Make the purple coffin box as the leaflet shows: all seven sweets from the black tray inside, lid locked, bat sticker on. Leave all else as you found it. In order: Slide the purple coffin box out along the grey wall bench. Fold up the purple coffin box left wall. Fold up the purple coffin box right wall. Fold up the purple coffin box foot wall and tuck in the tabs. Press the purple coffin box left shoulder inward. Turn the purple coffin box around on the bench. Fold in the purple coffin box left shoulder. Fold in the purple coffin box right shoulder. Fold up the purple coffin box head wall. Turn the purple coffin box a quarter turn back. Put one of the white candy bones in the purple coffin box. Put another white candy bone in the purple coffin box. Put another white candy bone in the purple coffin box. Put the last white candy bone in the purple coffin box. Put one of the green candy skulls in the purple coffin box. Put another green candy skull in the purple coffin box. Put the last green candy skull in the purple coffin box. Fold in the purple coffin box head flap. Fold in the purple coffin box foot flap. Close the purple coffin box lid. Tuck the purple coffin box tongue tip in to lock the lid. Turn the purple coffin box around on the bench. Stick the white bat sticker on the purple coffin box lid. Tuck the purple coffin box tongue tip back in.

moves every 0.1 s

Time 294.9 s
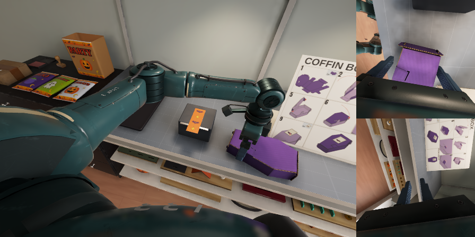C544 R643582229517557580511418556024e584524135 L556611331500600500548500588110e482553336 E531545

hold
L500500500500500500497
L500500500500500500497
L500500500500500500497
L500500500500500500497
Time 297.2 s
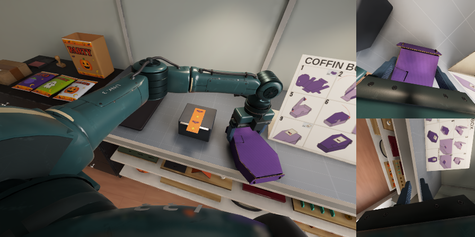C544 R643581229517557580511418556024e584524135 L558610340500600500599500510095e484550335 E531545

L507500503500535500500
L506500500501534500500e506495498
L506500498501534500500
L506500496501534499497
L506500494500534499500
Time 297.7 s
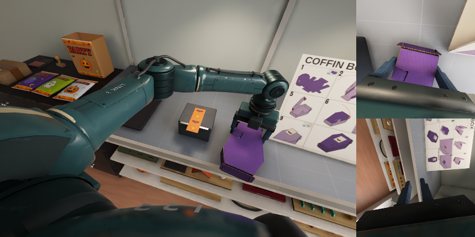C544 R643581229517557580511418556024e584524135 L562610340500600500586500448095e488548334 E531545

L508501493500535500500
L510501493500532500500
L507501495500520500500
L503501498500508500515
hold
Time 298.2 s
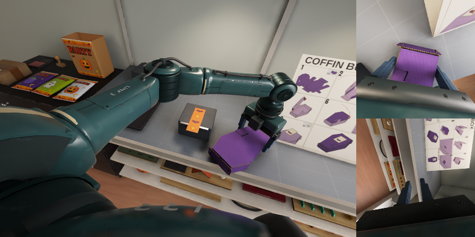C544 R643581229517557580511418556024e584524135 L565610337499600500555500417101e491549332 E531545

hold
hold
L500497500
L499483500
L499467499500500500497e497481503
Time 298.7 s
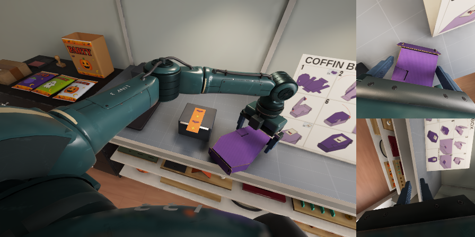C544 R643581229517557580511418556024e584524135 L565608337500600500555500417110e491548332 E531545

L495462492500501500500e494478505
L491466484500504500497e491480506
L486475475500506500497e487488507
L484481469500508500497
L482487466500509501497
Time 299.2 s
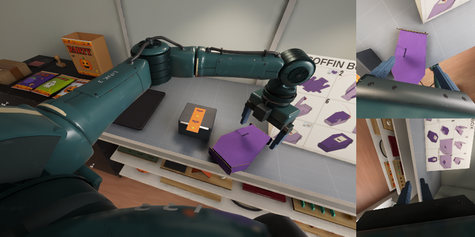C544 R643581229517557580511418556024e584524135 L560591327501600500548500412102e486539335 E531545

L481488465500509501497
L480489464499509500497
L482489466499508500497
L489493480500505501497
L497498493500502501497
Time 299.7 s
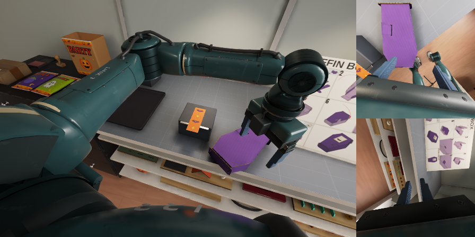C544 R643581229517557580511418556024e584524135 L551586311500600501535501406095e482537337 E531545

L500500499499500500497
L500501500499500500497
L500500500500500500497
L501500500500500500497
L500500500500500500497
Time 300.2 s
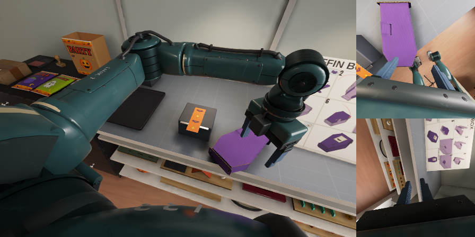C544 R643581229517557580511418556024e584524135 L551586311500600500535500406087e482537337 E531545

L500500500500500500497
L500500500500500500497
L500500500500500500497
L500500500500500500497
L500500500500500500497
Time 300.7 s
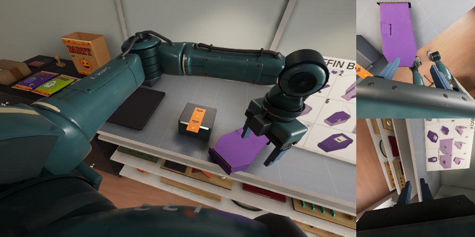C544 R643581229517557580511418556024e584524135 L551586310500600500535500406080e482537337 E531545

L500500500500500500497
L500500500500500500497
L500500500500500500497
L500500500500500500497
L500500500500500500497
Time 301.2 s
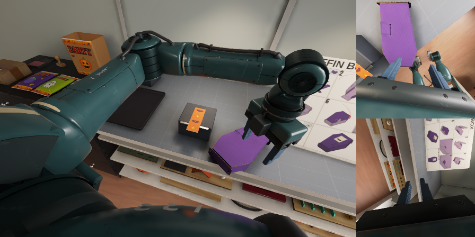C544 R643581229517557580511418556024e584524135 L551586311500600500535500406072e482537337 E531545

L500500500500500500497
L500500500500500500497
L500500500500500500497
L500500500500500500497
L500500500500500500497
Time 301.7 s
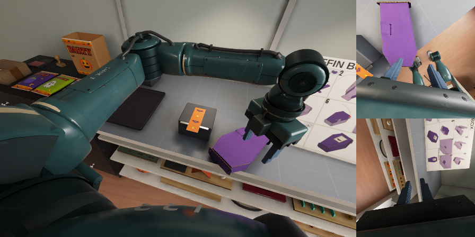C544 R643581229517557580511418556024e584524135 L551586311500600500535500406065e482537337 E531545

L500500500500500500497
L500500500500500500497
L500500500500500500497
L500500500500500500497
L500500500500500500497
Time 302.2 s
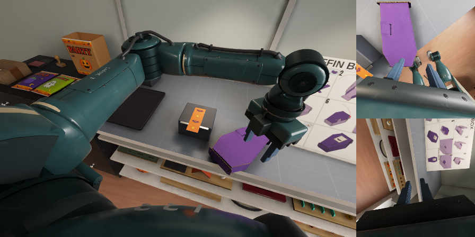C544 R643581229517557580511418556024e584524135 L551586311500600500535500406057e482537337 E531545

L500500500500500500497
L500500500500500500497
L500500500500500500497
L500500500500500500497
L500500500500500500497
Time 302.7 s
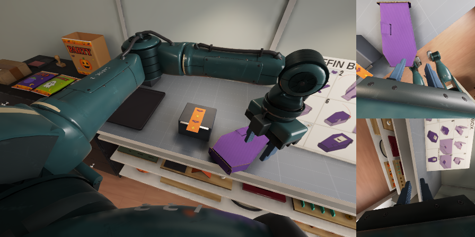C544 R643581229517557580511418556024e584524135 L551586311500600500535500406050e482537337 E531545

L500500500500500500497
L500500500500500500497
L500500500500500500497
L500500500500500500497
L500500500500500500497
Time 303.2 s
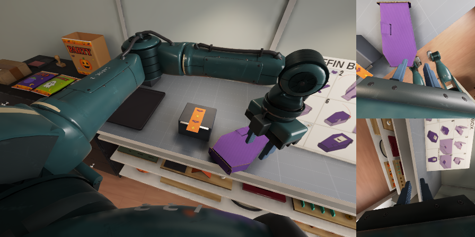C544 R643581229517557580511418556024e584524135 L551586311500600500535500406042e482537337 E531545

L500500500500500500497
L500500500500500500497
L500500500500500500497
L500500500500500500497
L500500500500500500497
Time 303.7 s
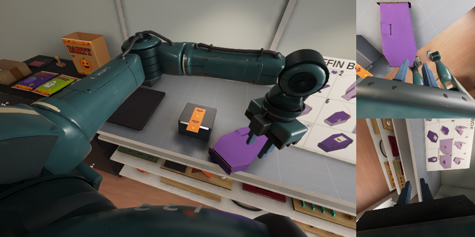C544 R643581229517557580511418556024e584524135 L551586311500600500535500406035e482537337 E531545

Re501497500 L500500500500500500497e500496500
R500497500 L500497500500500500497e500494500
R500490500e501489500 L500491500500500500497e500489500
R500483500e500482500 L500483500500500500497e500483500
R500477500e500477500 L500477501500500500497e500477500
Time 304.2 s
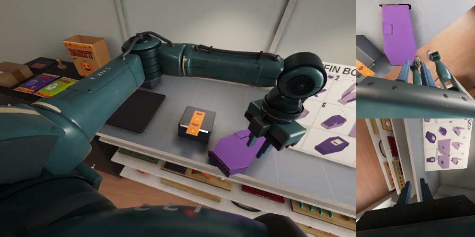C544 R643581229517557580511418556024e584524135 L551587310500600500535500406027e482537337 E531545

R500476500e500477500 L500476500500500500497e500476500
R500479500e500478500 L500479500500500500497e500478500
R500487500e501486500 L500487500500500500497e500486500
Re500495500 L500496500500500500497
L500500500500500500497
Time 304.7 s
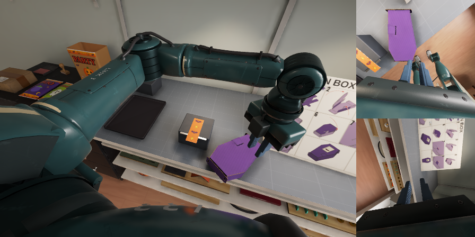C544 R643582229517557580511418556024e584524135 L552587311500600500535500406020e482537337 E531545

L500500500500500500497
L500498500500500500497
L500499500500500500497
L500500500500500500497
L500500500500500500497 B500501504
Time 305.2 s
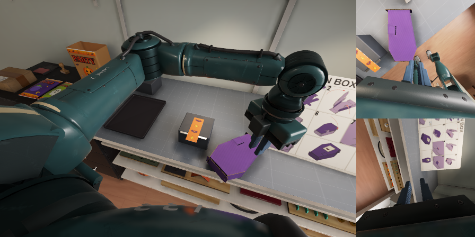C544 R643581229517557580511418556024e584523135 L551586311500600500535500406012e482537337 E531545

L500500500500500500497 B501503512
B502505521
L500500501500500500497 B503506530
B504508538
L500500500 B504510545
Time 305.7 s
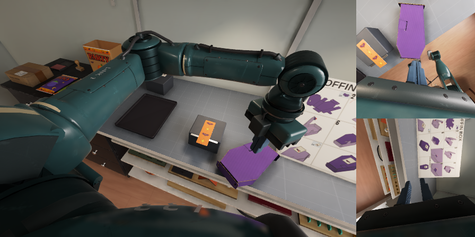C544 R643581229517557580511418556024e585524137 L551586311500600500535500406000e480537337 E531545

B505511552
B505512559
B506514565
B506515570
B507516574
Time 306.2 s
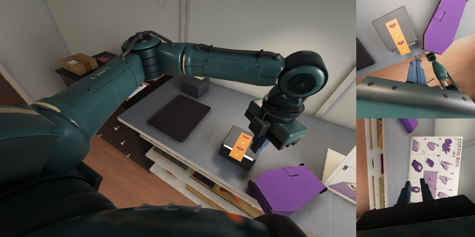C544 R643581229516557580511418556024e586524138 L551586311500600500535500406000e478537337 E531545

B507517578
B507518580
B507518583
B507518584
B507518583
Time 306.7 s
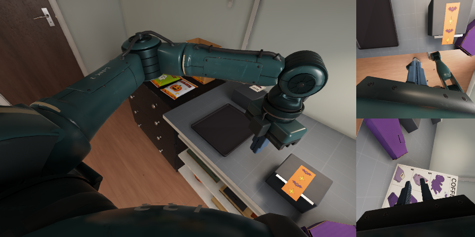C544 R643581229516557580511418556024e586523139 L551586311500600500535500406000e478537337 E531545

B507518582
B507517580
B507516577
B507516574
B506515569
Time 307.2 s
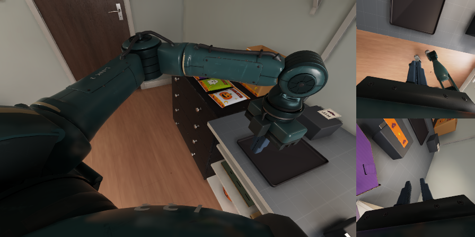C544 R643581229516558580511418556024e584523135 L551586311500600500535500406000e482537337 E531545

B505514564
B505512558
B505511551
B504509543
B504508536
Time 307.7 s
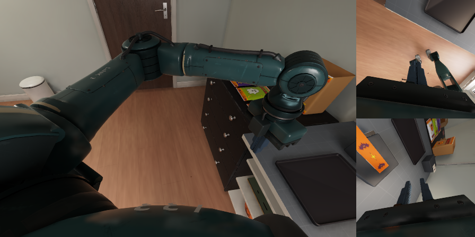C544 R643581229516558580511418556024e584523135 L551586311500600500535500406000e482537337 E531545

B503506528
B502504519
B501502511
B501500507
B505498513
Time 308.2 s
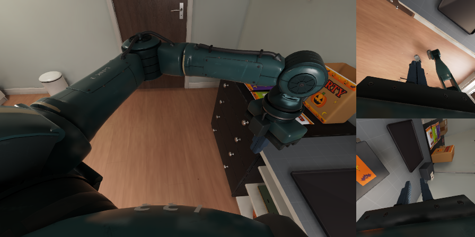C544 R643581229517557580511418556024e584523135 L551586311500600500535500406000e482537337 E531545

B512496527
B518494543
B524492556
B527491564
B530491570
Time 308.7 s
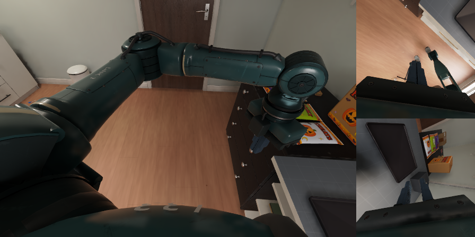C544 R643581229517557580511418556024e584524135 L551586311500600500535500406000e482537337 E531545

B531491573
B530491571
B527492565
B523493557
B519494545
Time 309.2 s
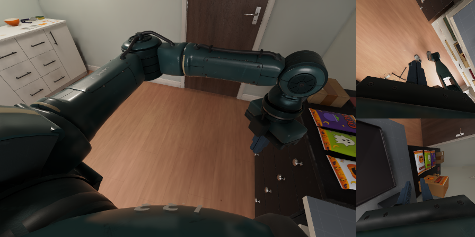C544 R643581229516558580511418556024e584523135 L551586311500600500535500406000e482537337 E531545

B513495531
B506498515
hold
hold
hold
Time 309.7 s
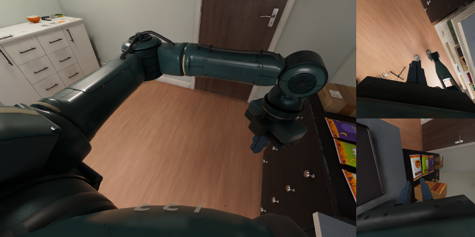C544 R643581229517557580511418556024e584523135 L552586311500600500535500406000e482537337 E531545

hold
hold
hold
E497499
E481498
E453495
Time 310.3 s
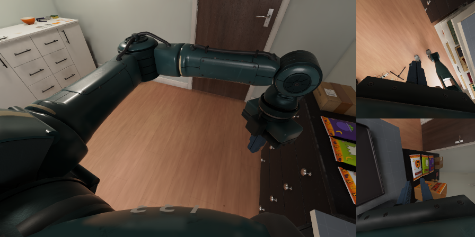C544 R643581235513557581509418557024e587524138 L548586312500600500539500408000e478537336 E529544

E419492
E388489
E365487
E352486
E350486
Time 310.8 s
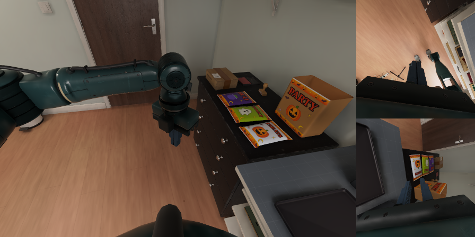C540 R612582318463557573473418551024e625525208 L490588324500600500586500449000e419538300 E492541

E360487
E381489
E412492
E447495
hold
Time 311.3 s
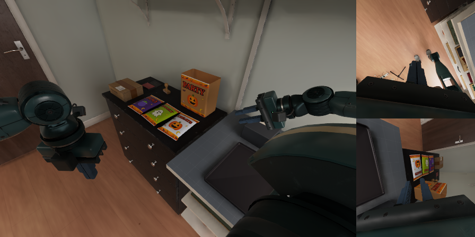C537 R551583361431557544451418530024e619526273 L443589305500600500600500500000e394539249 E462538

hold
hold
hold
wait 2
R521505506501501501500e503516493
R542509513501503502500e505530488
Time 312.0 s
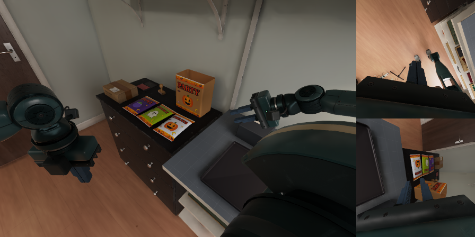C537 R552584363430557543451418529024e619528274 L442589303500600500600500502000e394539247 E461538

R552511516502506503500e505538484
R551511516503508504500
R549511516504508505500
R550511516504509504500e499530494
R551511516504509504500e498532498
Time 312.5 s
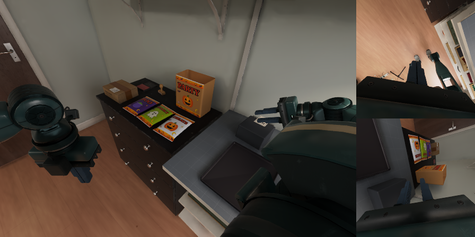C537 R579590372432548556462412530024e619546268 L442589303500600500600500502000e394539246 E461538

R551511516504509505500e497528503
R550511516504509505500e495529506
R550510516504508504500e494529512
R550511516503507503500e493528519
R546511514501505502500e493521525
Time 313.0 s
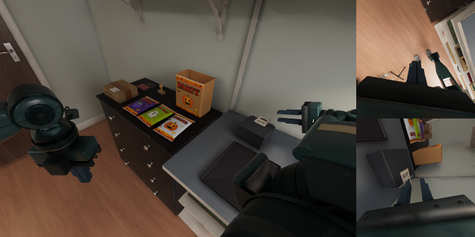C537 R607595381438538568474408528024e616562273 L442589303500600500600500502000e394539247 E461538

R529507509e495511518
hold
hold
R500499500
hold
